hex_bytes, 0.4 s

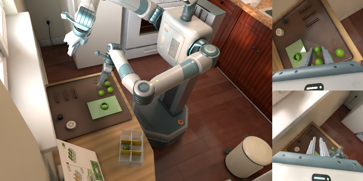R -255 678 815, -37 90 22, 50 -1 86, 17. L -128 966 875, -32 93 -20, -9 18 98, 38. Base. Camera 1041, 8 75 65, 99 -11 0

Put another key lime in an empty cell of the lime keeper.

7FD7FE7FE800800800DE865F3DB73D7EB83B6B2BAE800800800
